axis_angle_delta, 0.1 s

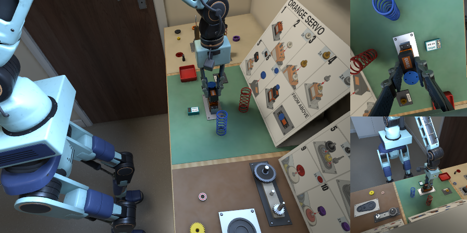R 573 62 84, 0 0 -100, -99 11 0, 29. Base. Camera 422 -460 589, 1 66 -75, 98 -17 -14

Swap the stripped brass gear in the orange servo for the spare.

position: 0.1 0.0 1.7; gripper: 0.0
base: 0.0 0.0 0.0
